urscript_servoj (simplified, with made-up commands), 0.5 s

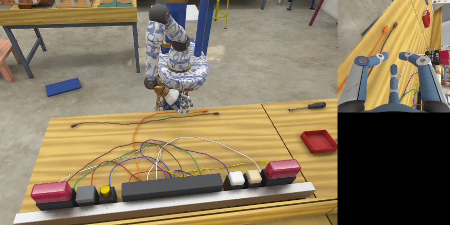R joints 38 38 4 127 -119 -59 75, 409 -4 80, 23 79 -57, 90 5 43, 28, tips 0 -22 147, 19 11 147, -19 11 146. Torso joints 526. Base. Camera 1290 -248 962, -69 11 -72, 13 99 2
servoj([0.6707, 0.6707, 0.0748, 2.2183, -2.0696, -1.0219, 1.3137])
rq_move(205)
set_thumb([0.000, -0.022, 0.147])
set_index([0.019, 0.011, 0.147])
set_middle([-0.019, 0.011, 0.146])
set_torso([0.526])
set_base([0.000, 0.000, 0.0000])

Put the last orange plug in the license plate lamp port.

servoj([0.5568, 0.7667, 0.0896, 2.1517, -2.2207, -1.0164, 1.2923])
rq_move(204)
set_middle([-0.019, 0.011, 0.147])
